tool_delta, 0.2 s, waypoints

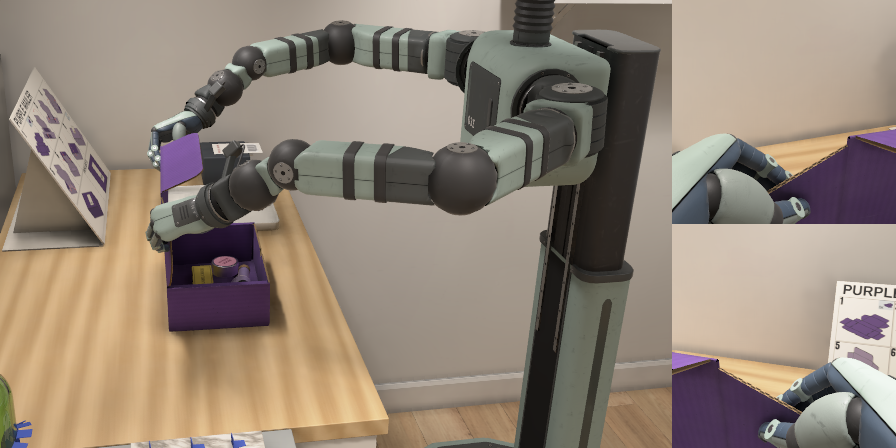R -299 540 1539, -1 70 -71, -100 0 1, 0, tips 13 33 105, 17 44 105, 3 45 106, -11 46 102. L -238 538 1218, -27 71 65, 93 0 38, 0, tips 13 -33 104, 17 -43 104, 4 -44 106, -10 -44 103. Base. Camera 1530, 1 39 92, 100 -3 0

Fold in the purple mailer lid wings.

R500496499485500515500t502516494i500494497m501494498r501496498 L500504499515500485501t501487495i500505498m500506497r500503499 B500500500
